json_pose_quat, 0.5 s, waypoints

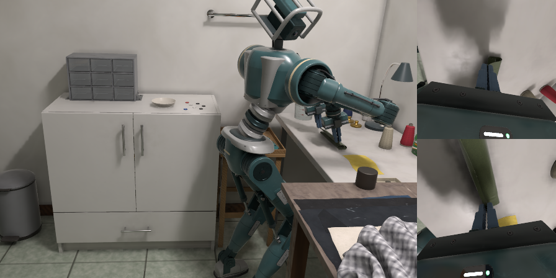R 366 -61 808, 28 -10 -95, 91 -29 30, 6. L 404 130 812, 28 -9 -96, 91 -29 29, 2. Base. Camera -842 -1400 1416, 36 87 -35, 93 -37 4
{"right": {"position": [0.366, -0.061, 0.808], "rotation": [0.124, 0.798, 0.584, 0.087], "gripper": 0.006}, "left": {"position": [0.404, 0.130, 0.812], "rotation": [0.121, 0.798, 0.584, 0.085], "gripper": 0.002}, "base": [0.000, 0.000, 0.000]}

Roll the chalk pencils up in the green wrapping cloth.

{"right": {"position": [0.364, -0.061, 0.786], "rotation": [0.169, 0.789, 0.577, 0.123], "gripper": 0.003}, "left": {"position": [0.402, 0.130, 0.784], "rotation": [0.171, 0.789, 0.578, 0.120], "gripper": 0.000}}
